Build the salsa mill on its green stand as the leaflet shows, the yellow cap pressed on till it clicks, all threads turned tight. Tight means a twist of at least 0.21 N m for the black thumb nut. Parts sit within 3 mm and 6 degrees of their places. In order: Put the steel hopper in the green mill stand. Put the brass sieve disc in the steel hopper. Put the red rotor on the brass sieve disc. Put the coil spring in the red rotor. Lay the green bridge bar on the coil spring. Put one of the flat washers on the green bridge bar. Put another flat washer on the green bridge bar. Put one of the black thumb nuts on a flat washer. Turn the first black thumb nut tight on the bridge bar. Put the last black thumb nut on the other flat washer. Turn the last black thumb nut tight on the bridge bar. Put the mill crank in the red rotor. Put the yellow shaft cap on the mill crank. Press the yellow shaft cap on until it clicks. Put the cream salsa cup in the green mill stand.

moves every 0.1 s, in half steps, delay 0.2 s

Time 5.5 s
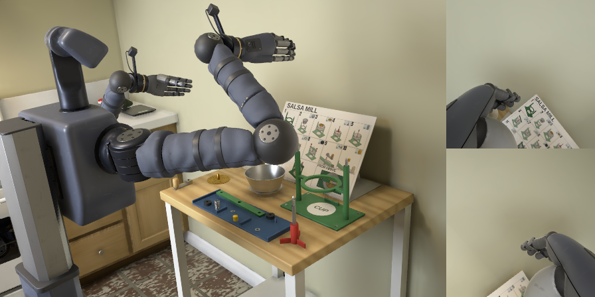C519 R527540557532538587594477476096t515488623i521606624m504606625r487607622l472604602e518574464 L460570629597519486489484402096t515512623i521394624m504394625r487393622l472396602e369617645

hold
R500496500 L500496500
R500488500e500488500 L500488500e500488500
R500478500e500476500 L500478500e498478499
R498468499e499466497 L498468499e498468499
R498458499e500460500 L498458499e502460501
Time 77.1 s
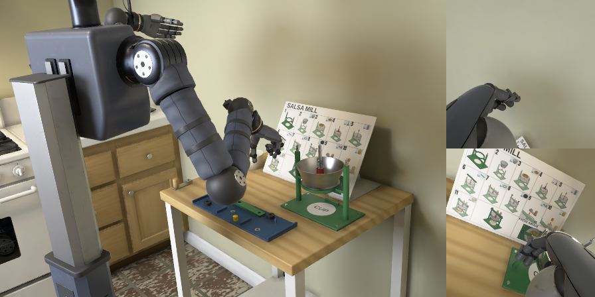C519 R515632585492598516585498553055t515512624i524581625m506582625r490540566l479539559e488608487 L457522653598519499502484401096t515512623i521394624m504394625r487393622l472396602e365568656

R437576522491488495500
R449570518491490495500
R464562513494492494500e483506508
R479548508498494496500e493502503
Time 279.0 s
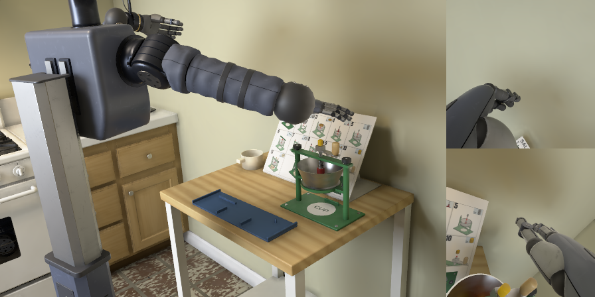C519 R564605572533594508594467498029t561600576i526638602m504650605r482638604l459619588e532561488 L457522653598519499502484401096t515512623i521394624m504394625r487393622l472396602e364568656

Rt469457502i498427506m502416460r508414460l517423482
Rt469462493i500458497m502459456r506448446l514442459
Rt480476493i500486497m501491478
Rt490489495i500498499m501498493
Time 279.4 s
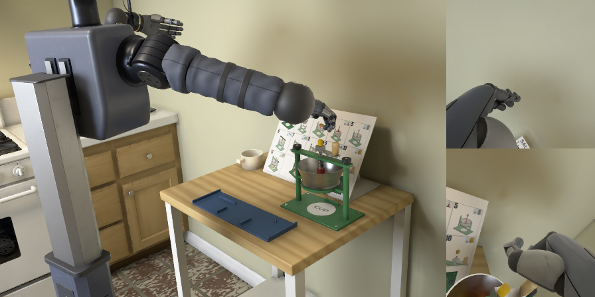C519 R564605572533594508594467498000t533557586i518549625m505545584r490541579l474541579e532561488 L457522653598519499502484401096t515512623i521394624m504394625r487393622l472396602e364568656

Rt492495496i499506501m500500495l501500495
R500508500t494497497
R500520500t497498498i500500501m500500497
R500526500i500502501
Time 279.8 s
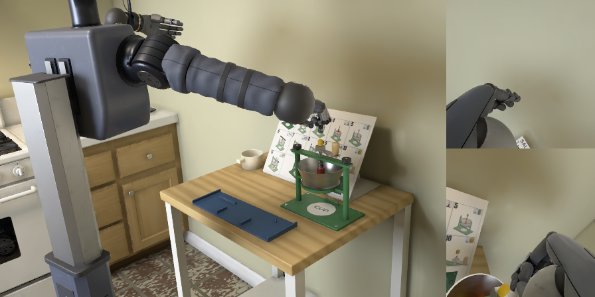C519 R564605572533594508594467498000t523546582i517548624m506544576r490540566l478539560e532561488 L457522653598519499502484401096t515512623i521394624m504394625r487393622l472396602e364568656

R500524500i500500501
R498520499i500498500
R498518499i500499500
R498520499i500499500
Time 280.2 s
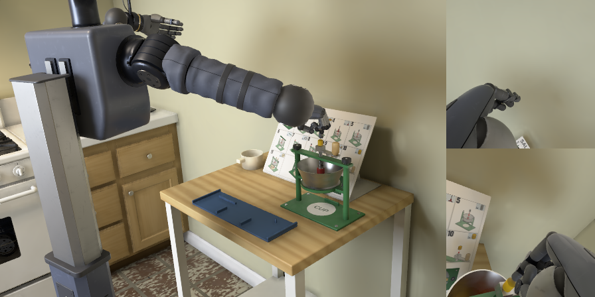C519 R564610572533594508594467498000t521544580i517549625m506543574r490540566l478539560e531563489 L457522653598519499502484401096t515512623i521394624m504394625r487393622l472396602e364568656

R498528499i500498499
R498534499
R501538498i500497499
R501540498i501493498
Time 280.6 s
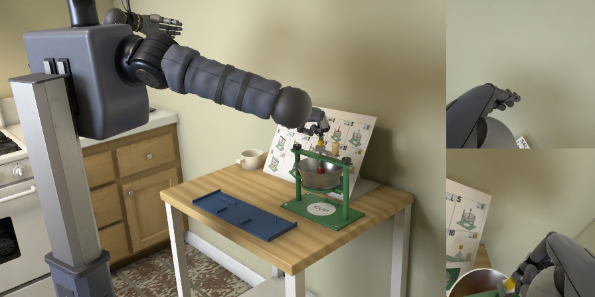C519 R563611573535593510594465497000t521544580i517552626m506543574r490540566l478539560e531564489 L456522653598519499502484401096t515512623i521394624m504394625r487393622l472396602e364568656

Ri501491497
Ri501493498
hold
Ri501493498
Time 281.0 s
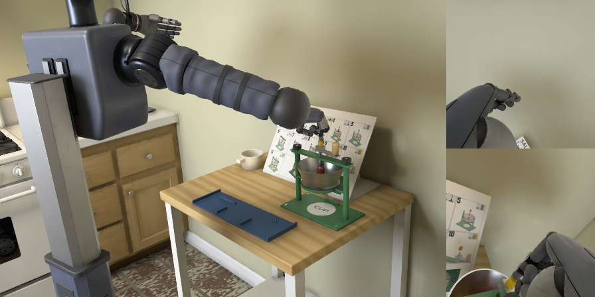C519 R563611573536593510593464497000t521544580i517551626m506543574r490540566l478539560e531564489 L456522652598518499502484401096t515512623i521394624m504394625r487393622l472396602e364568656

R501530498i501492497
R501514498
R503496499
R503480499e507482497
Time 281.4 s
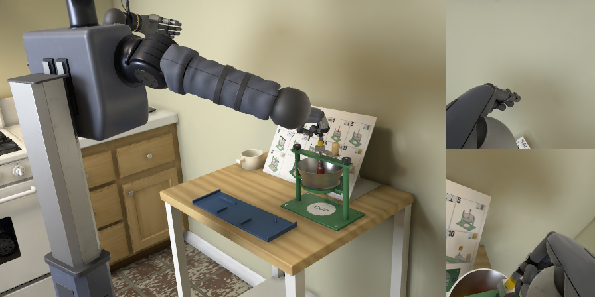C519 R563611572535593509594465497000t521544580i517550625m506543574r490540566l478539560e531564489 L456522653598519499502484401096t515512623i521394624m504394625r487393622l472396602e364568656

R500468500i501492497
R497466501i500500501
R496480500i499504502
hold
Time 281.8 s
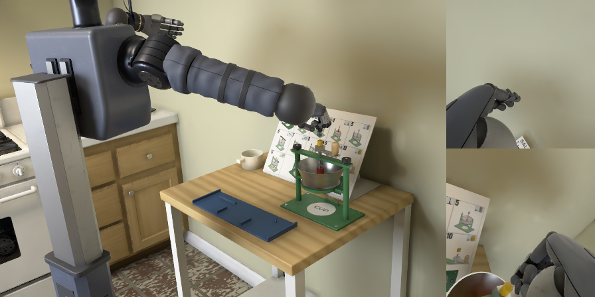C519 R564605573533594508594467498000t521544580i518543623m506543574r490540566l478539560e532561489 L457522653598519499502484401096t515512623i521394624m504394625r487393622l472396602e364568656

hold
R502500501i500502501
hold
Rt500501502i500504501
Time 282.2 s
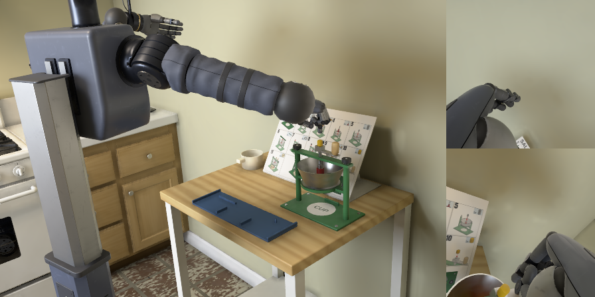C519 R564605573533594508594467498000t521544580i517548625m506543574r490540566l478539560e532561489 L457522653598519499502484401096t515512623i521394624m504394625r487393622l472396602e364568656

Rt500499515i499517504m499501511
Rt497483537i499537504m499510532
Rt495455541i504546501m499539547
Rt495448528i505538498m501560539l501500500
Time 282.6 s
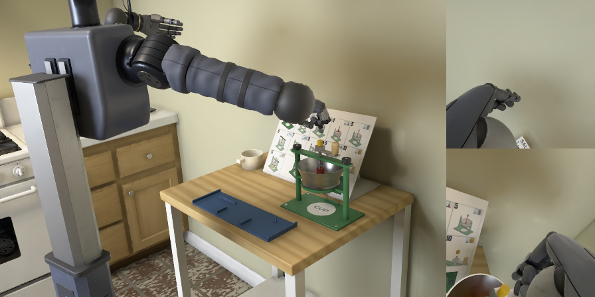C519 R563604573533594508594467498000t520543596i517562628m505544587r490540566l478539560e532561489 L457522653598519499502484401096t515512623i521394624m504394625r487393622l472396602e364568656

Rm501553519
Rt499480498i504517496m501527502
Rm501510499
hold
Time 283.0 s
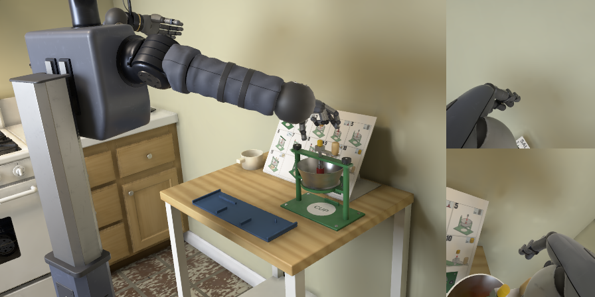C519 R564604573533594508594467498096t515492624i522601626m506603626r490540566l478539560e532561489 L457522653598519499502484401096t515512623i521394624m504394625r487393622l472396602e364568656

R499496502t500509501i501494500m500493500
R497484505500496500500t500516501i500488501m500488500
R491478518500492500500t500515501i500487501m500488500
R479486539500488500500t500511500i500488500m500488500
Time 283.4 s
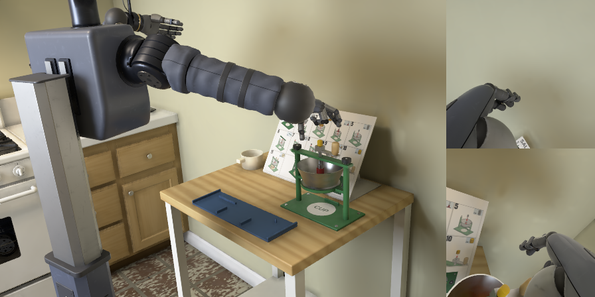C519 R563602574533594509594467500082t515500625i524596625m506596625r490540566l478539560e532560489 L457522653598519499502484401096t515512623i521394624m504394625r487393622l472396602e364568656

R468502560498480499500t500512500i500488500m500488500
R459516578498474496500t500513500i500489500m500488500
R453524591499470497500t500512500i500489500m500488500
R451530594499468497500t500510500i500488500m500488500e496532561
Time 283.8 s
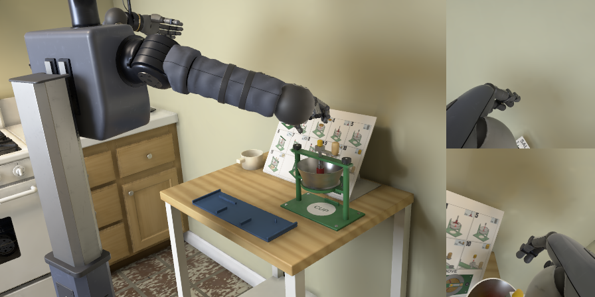C519 R557603585533594512593466513057t515512625i524583626m506584625r490540566l478539560e533565496 L457522653598519499502484401096t515512623i521394624m504394625r487393622l472396602e364568656

R453534591499468497500t500499500i500499500m500499500e496526561
R452536590499470497500t500504499i500497499m500498499r500500498l500501498e492528559
R452536590499468497500t500502500i500496500m500496500r501500500l500501500
R453536591499468497500i500495500m500495500
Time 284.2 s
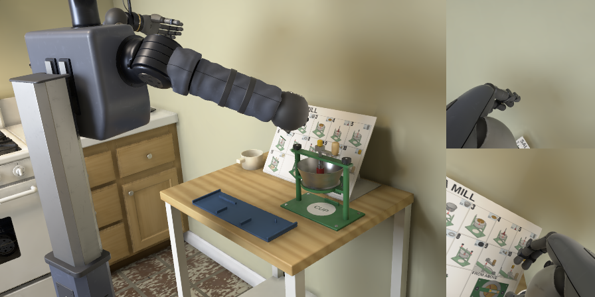C519 R545611609530593520586464537042t515519624i524575625m506576625r490540565l478539559e531572510 L457522653598519499502484401096t515512623i521394624m504394625r487393622l472396602e364568656

R454540589499468497500t500503500i500496500m500496500r500500501l501500501
R453540588501468498500t500504500m500499500l501500500e481520557
R453542588501468498500t499500500e481516557
R455542588502470497500t500502500i500499500m500499500e478516559
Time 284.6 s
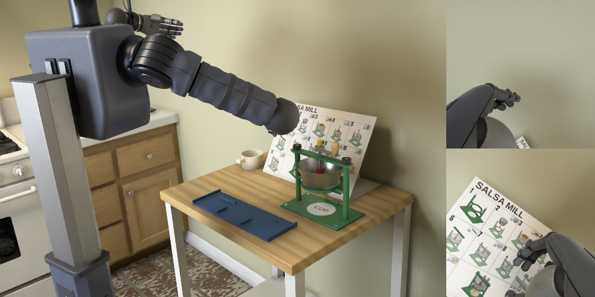C519 R534620629527593526574463557033t515524624i524570625m506571625r490540566l479539560e527577523 L457522653598519499502484401096t515512623i521394624m504394625r487393622l472396602e364568656

R456544586501470498500t500499500
R455546588501468498500
R456548586502468497500
R456550583502468497500i500501500
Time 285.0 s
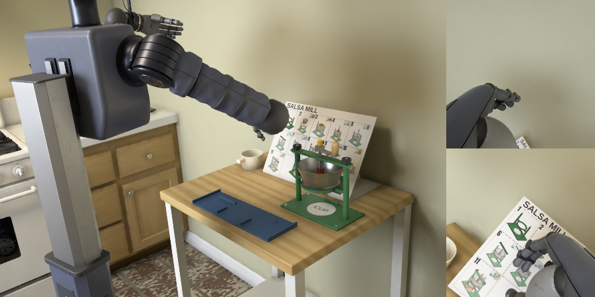C519 R526628646522592531560462571032t515523624i524570625m506571625r490540566l479539560e522581536 L457522653598519499503484401096t515512623i521394624m504394625r487393622l472396602e364568656

R457552581501470498500e462504566
R462554577501472498500
R468552567501474498500
R475550548501478498500
